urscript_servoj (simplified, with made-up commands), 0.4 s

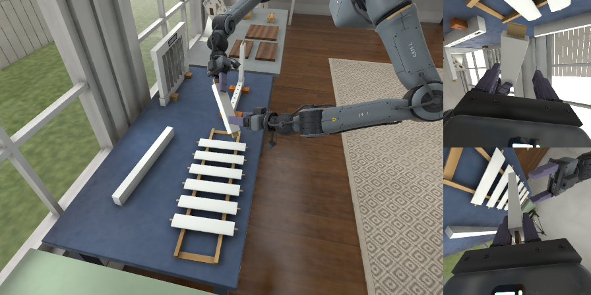R joints 71 0 -100 63 -30 26 104, 467 234 232, -21 80 -56, -72 26 65, 26. L joints -43 35 15 114 -24 10 10, 376 333 184, 82 -46 -33, 55 79 27, 70. Torso joints 527. Base. Camera 286 1113 767, 14 -71 -68, -98 -20 0
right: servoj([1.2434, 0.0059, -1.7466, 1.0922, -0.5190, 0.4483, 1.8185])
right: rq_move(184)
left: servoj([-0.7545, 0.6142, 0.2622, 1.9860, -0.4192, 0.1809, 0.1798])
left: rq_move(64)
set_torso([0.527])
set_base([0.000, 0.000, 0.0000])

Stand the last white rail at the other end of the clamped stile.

right: servoj([1.3996, 0.0143, -1.8393, 1.2462, -0.5942, 0.3413, 1.7684])
right: rq_move(255)
left: servoj([-0.8303, 0.6597, 0.4319, 1.9114, -0.4716, 0.1355, 0.3842])
left: rq_move(75)
set_torso([0.528])
set_base([0.000, 0.000, -0.0001])
